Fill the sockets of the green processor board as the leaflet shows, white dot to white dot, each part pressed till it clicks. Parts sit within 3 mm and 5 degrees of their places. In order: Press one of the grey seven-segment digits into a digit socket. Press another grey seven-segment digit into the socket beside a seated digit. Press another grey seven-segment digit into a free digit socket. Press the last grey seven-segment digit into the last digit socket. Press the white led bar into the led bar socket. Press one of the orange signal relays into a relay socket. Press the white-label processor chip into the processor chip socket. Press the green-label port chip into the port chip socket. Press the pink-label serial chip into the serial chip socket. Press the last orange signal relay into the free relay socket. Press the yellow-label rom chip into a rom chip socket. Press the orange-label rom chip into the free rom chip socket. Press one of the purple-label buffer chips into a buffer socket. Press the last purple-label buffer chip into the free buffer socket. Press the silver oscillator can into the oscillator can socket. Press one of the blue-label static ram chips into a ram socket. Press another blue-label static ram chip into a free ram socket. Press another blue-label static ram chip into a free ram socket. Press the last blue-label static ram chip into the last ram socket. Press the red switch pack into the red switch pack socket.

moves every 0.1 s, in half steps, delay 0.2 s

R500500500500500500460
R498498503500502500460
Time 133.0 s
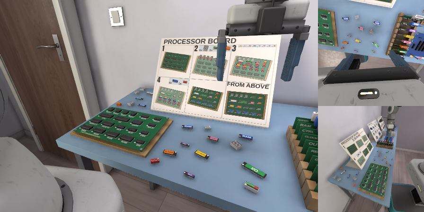C526 R546533332501600500598499481110e479422294

R494494506500504500460
R480490521500514500460
R464486539500526500460
R447486559500538500460
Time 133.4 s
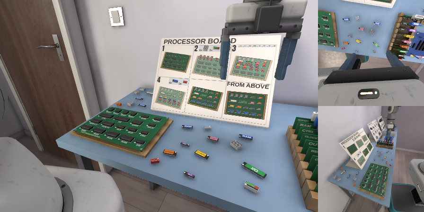C526 R544532334501600500597499476083e478422294

R430490575500548500465
R422496584500556500500
R418500588500558500500
R418500588500558500500
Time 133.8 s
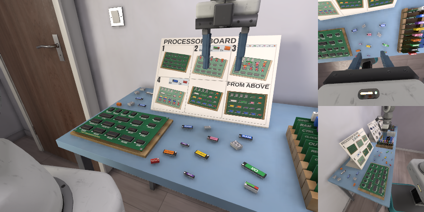C526 R530530349501600500583499445047e472421297

R418500588502558501500
R419500589502560501500
R418502590502560501500
R418506590502558501500
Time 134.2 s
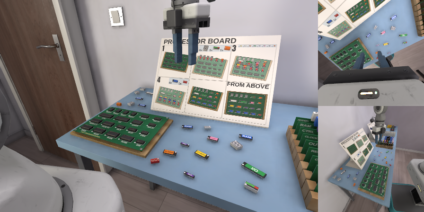C526 R515530365501600500557499418039e469421302

R416512589502558501500
R419530589500560500500
R419552589500560500500
R418572590502558501500
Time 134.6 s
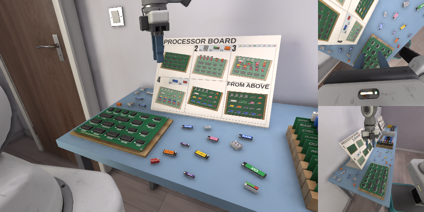C526 R495533387501600499511499401039e465425315

R418586590502558501500
R419596589502558501500
R420600587502558501500
R429598576503550499500
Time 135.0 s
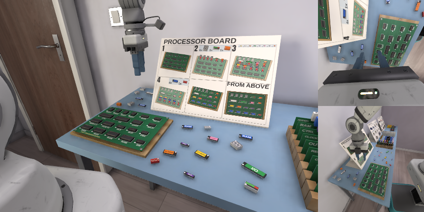C526 R478550406501600499468499405039e462435335

R443596561501540498500
R463586541502528501500
R482572522502514501500
R496548507502506501500
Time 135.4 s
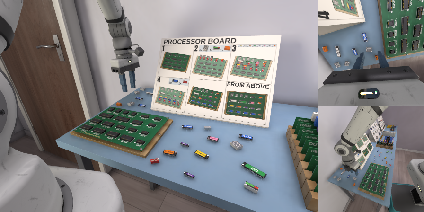C526 R465570419501600499441500419039e457449351

R499526502
R502510501
hold
hold
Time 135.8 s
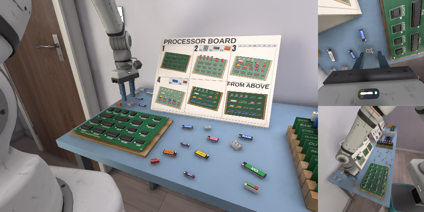C526 R464577421500600499439500421039e457453355

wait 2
R503508499
R504518500
R505526503500502500500
R503526502
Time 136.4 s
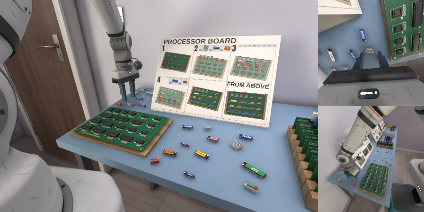C526 R465578421500600500439500421039e458454356

R502520501
R502512501
R500506500
R500502500
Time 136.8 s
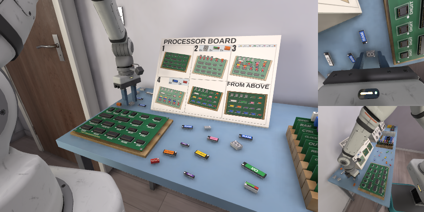C526 R466583421500600500438500422039e458457358

hold
R500500500500500500461
hold
hold
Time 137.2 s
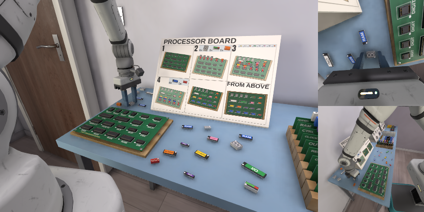C526 R466584421500600500438500421039e458458358

hold
hold
hold
R500498500
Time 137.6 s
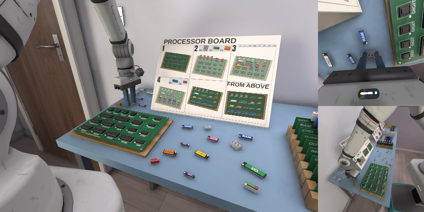C526 R466584421500600500438500422024e458458358

R498490499
R494480494500498500500
R480466478500492500500
R465458462500486500500
R446468443500480500500
